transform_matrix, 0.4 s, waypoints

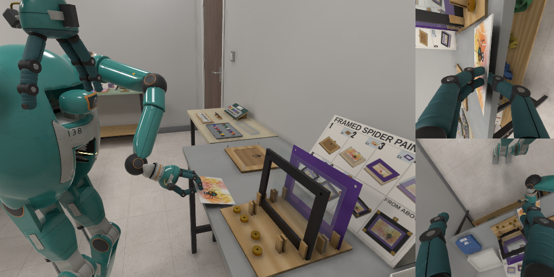R 370 -287 1195, 0 0 -100, 0 100 0, 126, tips 0 -75 146, 12 74 147, -12 74 147. L 524 47 792, 79 34 -51, -46 -22 -86, 0, tips 0 9 144, 12 -7 146, -12 -8 146. Base. Camera 692 -643 1264, -17 91 -37, 98 18 -1
right matrix: -1.000 0.001 -0.003 0.370 0.001 1.000 0.001 -0.287 0.003 0.001 -1.000 1.195; gripper: 0.126; thumb: 0.000 -0.075 0.146; index: 0.012 0.074 0.147; middle: -0.012 0.074 0.147
left matrix: 0.402 -0.465 0.789 0.524 -0.915 -0.219 0.338 0.047 0.015 -0.858 -0.513 0.792; gripper: 0.000; thumb: 0.000 0.009 0.144; index: 0.012 -0.007 0.146; middle: -0.012 -0.008 0.146
base: 0.000 0.000 0.000

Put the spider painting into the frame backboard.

right matrix: -1.000 0.001 -0.003 0.370 0.001 1.000 0.001 -0.286 0.003 0.001 -1.000 1.195
left matrix: 0.411 -0.562 0.717 0.546 -0.911 -0.263 0.316 0.062 0.011 -0.784 -0.621 0.851; thumb: 0.000 0.000 0.140; index: 0.012 0.000 0.143; middle: -0.012 0.000 0.143
